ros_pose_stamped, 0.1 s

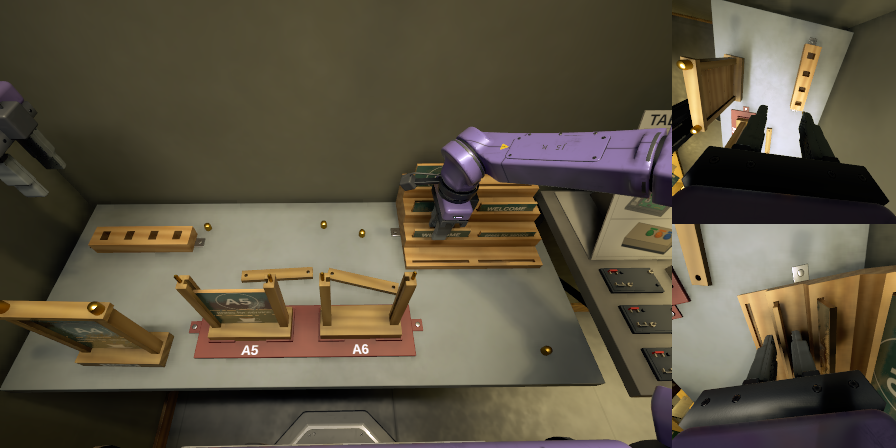R 522 -227 74, 0 0 -100, 100 -1 0, 24. L 471 428 302, 0 0 -100, 100 0 0, 46. Head -1 54. Camera 123 -1 655, 58 -1 -81, -2 -100 0
right_pose: {position: {x: 0.5223, y: -0.2272, z: 0.0737}, orientation: {x: 0.710, y: 0.704, z: 0.000, w: 0.002}}
right_gripper: {position: 0.0239}
left_pose: {position: {x: 0.4714, y: 0.4282, z: 0.3016}, orientation: {x: 0.708, y: 0.706, z: 0.001, w: 0.001}}
left_gripper: {position: 0.0456}
head: {pan: -0.016, tilt: 0.951}

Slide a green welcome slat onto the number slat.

right_pose: {position: {x: 0.5224, y: -0.2271, z: 0.0738}, orientation: {x: 0.711, y: 0.703, z: 0.001, w: 0.002}}
right_gripper: {position: 0.0000}
